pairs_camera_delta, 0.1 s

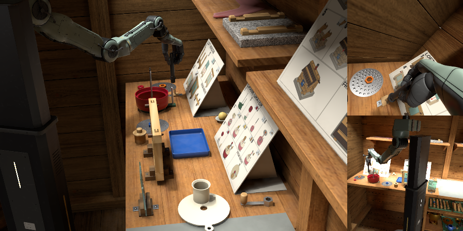R -10 -287 2276, 4 89 45, 70 -34 62, 11, tips 20 40 148, 27 73 150, 5 67 150, -16 64 146. Base. Camera 954, -4 -90 -44

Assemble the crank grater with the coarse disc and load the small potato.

position x=-14 y=-19 z=-28 rotation rx=-0.4 ry=+0.1 rz=-0.3 grip=-11 thumb thumb_x=+1 thumb_y=+17 thumb_z=-6 index index_x=-1 index_y=-12 index_z=-4 middle middle_x=+1 middle_y=-5 middle_z=-2 ring ring_x=+0 ring_y=+0 ring_z=+0
